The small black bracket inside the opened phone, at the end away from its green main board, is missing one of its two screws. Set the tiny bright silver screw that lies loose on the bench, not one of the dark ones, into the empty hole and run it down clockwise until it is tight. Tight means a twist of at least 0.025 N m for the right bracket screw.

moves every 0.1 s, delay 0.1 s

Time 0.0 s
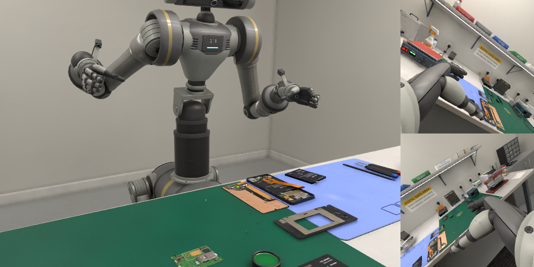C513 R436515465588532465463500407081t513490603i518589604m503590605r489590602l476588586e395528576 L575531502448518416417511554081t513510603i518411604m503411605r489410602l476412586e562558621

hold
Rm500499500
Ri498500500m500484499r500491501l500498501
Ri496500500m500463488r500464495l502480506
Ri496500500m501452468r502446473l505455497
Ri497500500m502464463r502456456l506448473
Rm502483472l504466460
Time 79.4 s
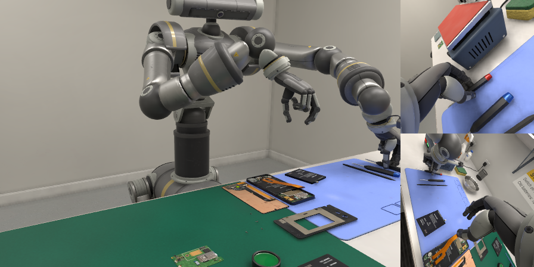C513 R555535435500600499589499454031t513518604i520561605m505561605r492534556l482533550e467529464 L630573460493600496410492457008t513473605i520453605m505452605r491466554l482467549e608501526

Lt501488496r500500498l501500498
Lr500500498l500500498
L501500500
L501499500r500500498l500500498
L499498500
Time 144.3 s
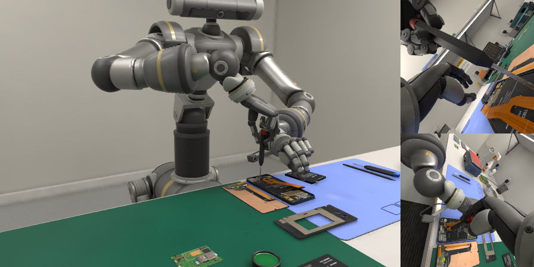C513 R534548435500600499600500492003t513531604i521546605m505547605r491536547l482535543e437510461 L552562415530557423515576563019t513476604i520445605m506445605r492466556l482468550e587540528

R500500500500511499500
R500500500
hold
hold
hold
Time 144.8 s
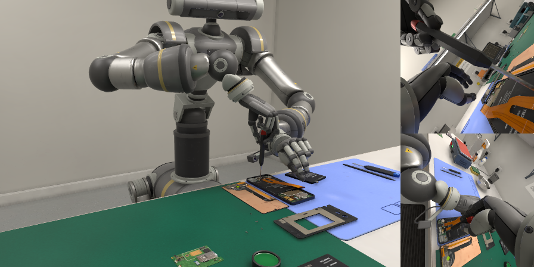C513 R534548435501600499597499475003t513531604i521546605m505547605r491536547l482535543e436510461 L552562415529557423515576563019t513476604i520445605m506445605r492466556l482468550e587540528

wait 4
R500499500
R500498500500499501500
R500498500500492501500
R501498501500485500500
R501499501500482500500
R500500501500482500500
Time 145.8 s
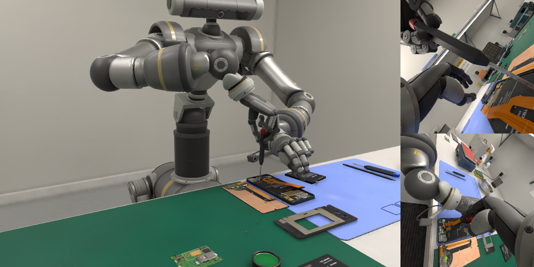C513 R534547435500600499599500483003t513531604i521546605m505547605r491536547l482535543e437510461 L552562415529557423515576563019t513476604i520445605m506445605r492466556l482468550e587540528

R500500500500482500500
R500500500500483500500
R500501500500489500500
R499502500
hold
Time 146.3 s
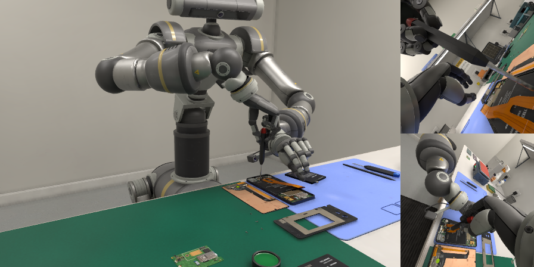C513 R534548436500600499599500516003t513531604i521546605m505547605r491536547l482535543e440511460 L552562415529557424515576563019t513476604i520445605m506445605r492466556l482468550e587540528

hold
hold
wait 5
Rt503512496m500494498
R500499500t503515495i497492497m500493497
Rm499492497
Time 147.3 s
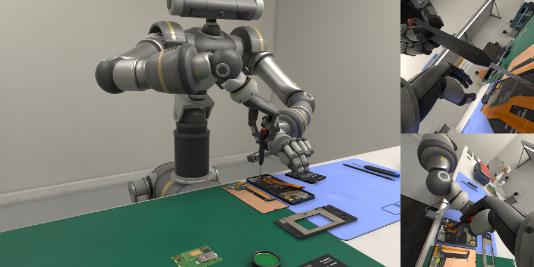C513 R534548436500600499599500516003t513531604i521546605m505547605r491536547l482535543e440511460 L552562415529557423515576563019t513476604i520445605m506445605r492466556l482468550e587540528

Rt502515494i497491496m499492496
R499500500i498490496
hold
hold
R500501500
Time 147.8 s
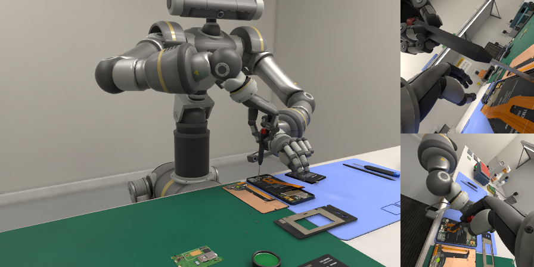C513 R534548436500600499599500516002t514532604i521546605m504546605r491536547l482535543e440511460 L552562415529557423515576563019t513476604i520445605m506445605r492466556l482468550e587540528

hold
hold
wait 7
R499499500501500498500t501513495i497490496e497497500
R498498499501500496500
R497499498501500495500
